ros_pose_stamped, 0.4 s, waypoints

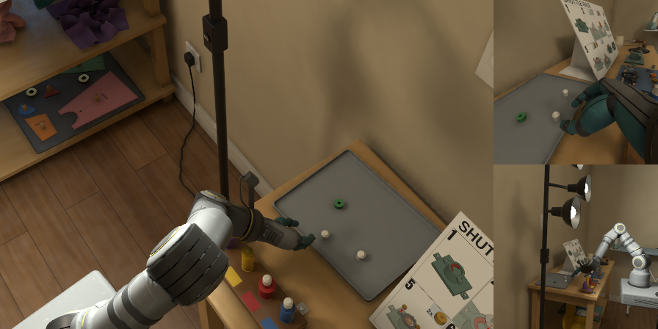R 525 -14 72, 72 5 -69, 7 -100 0, 16, tips 13 19 104, 13 60 105, 5 36 62. Base. Camera 33 -413 1214, 37 43 -83, 76 -66 0
pose: {position: {x: 0.5245, y: -0.0136, z: 0.0720}, orientation: {x: -0.918, y: -0.033, z: -0.394, w: 0.014}}
gripper: {position: 0.0165}
thumb: {thumb_x: 0.0129, thumb_y: 0.0193, thumb_z: 0.1044}
index: {index_x: 0.0130, index_y: 0.0602, index_z: 0.1054}
middle: {middle_x: 0.0054, middle_y: 0.0365, middle_z: 0.0621}
base: {forward: 0.0000, left: 0.0000, turn_left: 0.000}

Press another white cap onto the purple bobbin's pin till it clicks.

pose: {position: {x: 0.5466, y: -0.0351, z: 0.0525}, orientation: {x: -0.918, y: -0.034, z: -0.394, w: 0.014}}
gripper: {position: 0.0164}
index: {index_x: 0.0130, index_y: 0.0594, index_z: 0.1056}
middle: {middle_x: 0.0054, middle_y: 0.0370, middle_z: 0.0619}
base: {forward: 0.0002, left: -0.0005, turn_left: 0.000}
